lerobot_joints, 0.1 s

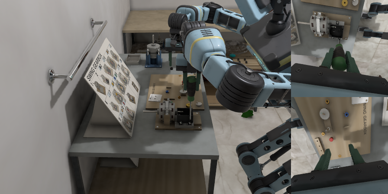R joints 135 56 -91 113 -81 95 -29, 482 -269 125, 0 0 -100, 100 -6 0, 52. L joints 140 29 -84 107 107 -99 -20, 459 97 194, -1 1 -100, -99 17 1, 33. Torso joints 288. Base. Camera 596 1053 721, 3 -86 -51, -100 -1 -3
{"right_j1.pos": 135.1, "right_j2.pos": 55.7, "right_j3.pos": -90.7, "right_j4.pos": 112.6, "right_j5.pos": -81.4, "right_j6.pos": 95.2, "right_j7.pos": -29.3, "right_grip.pos": 47, "left_j1.pos": 139.7, "left_j2.pos": 29.1, "left_j3.pos": -83.8, "left_j4.pos": 106.5, "left_j5.pos": 107.3, "left_j6.pos": -99.4, "left_j7.pos": -20.1, "left_grip.pos": 30, "t1.pos": 288.1, "forward.pos": 0.0, "left.pos": 0.0, "turn_left.pos": 0.0}

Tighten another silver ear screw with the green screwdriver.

{"right_j1.pos": 135.1, "right_j2.pos": 55.7, "right_j3.pos": -90.7, "right_j4.pos": 112.6, "right_j5.pos": -81.4, "right_j6.pos": 95.2, "right_j7.pos": -29.3, "right_grip.pos": 47, "left_j1.pos": 141.7, "left_j2.pos": 29.0, "left_j3.pos": -86.2, "left_j4.pos": 106.6, "left_j5.pos": 108.5, "left_j6.pos": -97.8, "left_j7.pos": 8.0, "left_grip.pos": 0, "t1.pos": 288.4, "forward.pos": -0.2, "left.pos": 0.0, "turn_left.pos": 0.0}
